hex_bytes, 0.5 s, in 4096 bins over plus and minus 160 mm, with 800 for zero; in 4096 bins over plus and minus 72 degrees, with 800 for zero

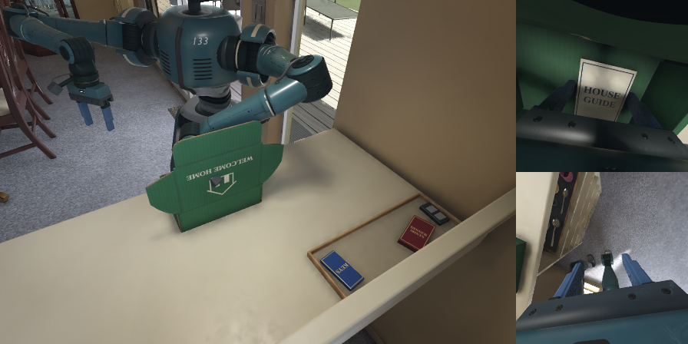R -457 504 769, -1 100 -9, -93 3 36, 70. L -142 630 589, 0 100 0, -88 0 -47, 95. Base. Camera 646, 2 66 75, 100 -3 0

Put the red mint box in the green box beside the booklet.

8008008008008008005D175E7802068087FF7F123E800800800
